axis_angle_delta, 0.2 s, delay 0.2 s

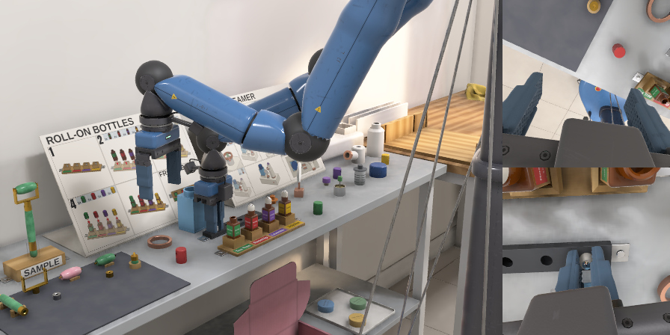R 532 73 24, 0 0 -100, 14 99 0, 14. L 522 309 207, 0 0 -100, 0 -100 0, 94. Base. Camera -252 1427 681, 43 -85 -31, -90 -45 -1

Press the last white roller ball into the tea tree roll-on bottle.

right position: -0.4 0.3 3.4; gripper: 0.0
left position: 0.0 0.0 0.0
base: 0.0 0.0 0.0
